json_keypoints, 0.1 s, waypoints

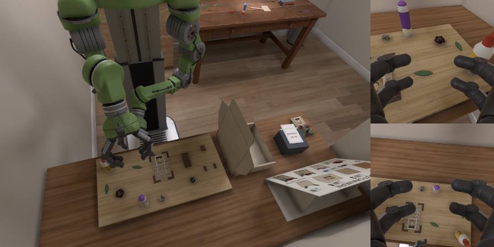R 622 -103 364, 59 7 -81, 12 -99 0, 48, tips 18 -32 131, 18 32 130, -18 32 131, -18 -32 131. L 444 -122 112, 85 -33 -41, -35 -94 2, 55, tips 18 35 135, 18 -36 136, -18 -36 136, -18 36 136. Base. Camera 879 -49 899, -53 20 -82, 28 96 6
{"right": {"points": [550.9, -111.4, 460.5, 617.4, -69.4, 363.8, 625.6, -136.5, 363.9], "thumb": [18.4, -31.8, 130.7], "index": [18.4, 31.8, 130.5], "middle": [-18.4, 31.6, 130.8], "ring": [-18.4, -31.8, 130.6]}, "left": {"points": [341.7, -83.0, 161.4, 430.7, -157.4, 113.0, 456.9, -87.3, 111.5], "thumb": [18.4, 35.3, 134.6], "index": [18.4, -35.5, 135.6], "middle": [-18.4, -35.5, 135.8], "ring": [-18.4, 35.6, 135.7]}, "base": [0.0, 0.0, 0.000]}

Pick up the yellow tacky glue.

{"right": {"points": [550.0, -111.4, 460.0, 616.9, -69.4, 363.6, 625.1, -136.6, 363.7], "thumb": [18.4, -32.6, 130.8], "index": [18.4, 31.9, 130.5], "middle": [-18.4, 32.0, 130.3], "ring": [-18.4, -32.4, 130.5]}, "left": {"points": [321.1, -130.0, 133.3, 413.3, -209.6, 102.2, 442.2, -140.4, 101.4], "thumb": [18.4, 34.6, 134.4], "index": [18.4, -35.2, 135.1], "middle": [-18.4, -35.1, 135.4], "ring": [-18.4, 35.2, 135.3]}, "base": [0.0, 0.3, -0.001]}
